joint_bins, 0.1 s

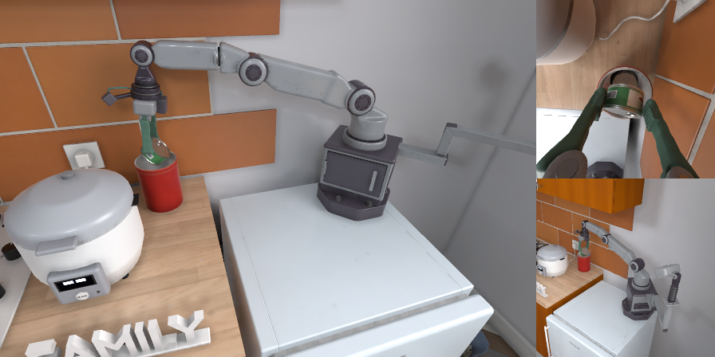R joints 52 69 18 0 86 3, 374 -475 260, 7 -10 -99, -82 -57 0, 57. Camera 853 119 627, -74 -38 -56, -47 88 2

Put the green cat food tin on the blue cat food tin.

128 131 129 128 125 128 122
